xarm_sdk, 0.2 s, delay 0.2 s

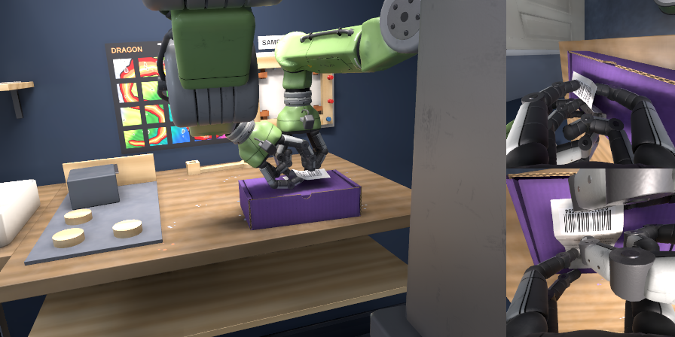R 580 -13 80, 1 0 -100, 0 100 0, 33, tips 19 -25 147, 18 24 147, -18 24 147, -18 -24 147. L 517 5 91, 7 -74 -67, -6 67 -74, 17, tips 17 10 137, 18 -24 143, -18 -25 146, -18 -22 97. Base. Camera -234 226 320, 95 -16 -26, -18 -98 -6
right.set_servo_cartesian([580.4, -13.2, 80.4, 179.9, 0.6, 180.0])
right.set_gripper_position(224)
right.move_thumb(18.8, -24.8, 146.5)
right.move_index(18.4, 24.4, 146.6)
right.move_middle(-18.4, 24.3, 146.6)
right.move_ring(-18.4, -24.1, 146.5)
left.set_servo_cartesian([516.7, 5.1, 90.6, -132.0, 0.2, -174.7])
left.set_gripper_position(117)
left.move_thumb(16.9, 9.6, 136.8)
left.move_index(18.4, -23.7, 142.9)
left.move_middle(-18.4, -25.0, 146.2)
left.move_ring(-18.4, -21.5, 97.4)
base.move(0.0, 0.0, 0.0)

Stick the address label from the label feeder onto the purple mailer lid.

right.set_servo_cartesian([578.7, -13.5, 73.5, 179.9, 0.0, 179.9])
right.set_gripper_position(236)
right.move_index(18.4, 26.1, 147.5)
right.move_middle(-18.4, 28.1, 147.6)
right.move_ring(-18.4, -24.5, 147.4)
left.set_servo_cartesian([511.7, 5.8, 89.7, -132.0, 0.1, -174.7])
left.set_gripper_position(121)
left.move_thumb(20.4, 7.4, 136.1)
left.move_index(18.4, -24.0, 143.0)
left.move_middle(-18.4, -24.9, 146.3)
left.move_ring(-18.4, -21.4, 97.4)
base.move(-0.1, 0.0, 0.0)
